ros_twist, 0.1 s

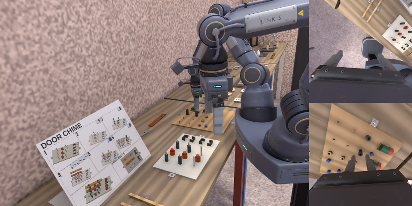R 296 -452 67, -1 0 -100, 1 -100 0, 30. L 350 302 359, 0 0 -100, 0 -100 0, 110. Base. Camera 464 883 651, 5 -92 -38, -100 -2 -9

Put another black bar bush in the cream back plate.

right_twist: {linear: {x: 0.001, y: -0.001, z: -0.080}, angular: {x: 0.00, y: 0.00, z: 0.00}}
right_gripper: {position: 0.030}
left_twist: {linear: {x: 0.000, y: 0.000, z: 0.000}, angular: {x: 0.00, y: 0.00, z: 0.00}}
left_gripper: {position: 0.110}
cmd_vel: {linear: {x: 0.000, y: 0.000}, angular: {z: 0.00}}
